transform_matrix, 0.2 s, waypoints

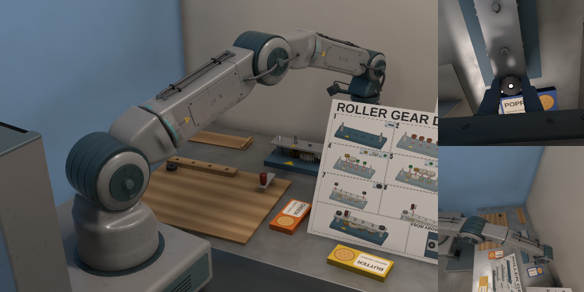R 742 -175 76, 0 0 -100, 100 3 0, 28. Base. Camera -538 -693 765, 71 54 -44, 58 -81 -5
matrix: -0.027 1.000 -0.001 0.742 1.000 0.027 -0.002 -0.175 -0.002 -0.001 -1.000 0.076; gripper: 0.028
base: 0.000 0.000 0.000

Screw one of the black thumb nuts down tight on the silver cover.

matrix: 0.452 0.892 0.002 0.741 0.892 -0.452 -0.003 -0.174 -0.002 0.003 -1.000 0.076; gripper: 0.017
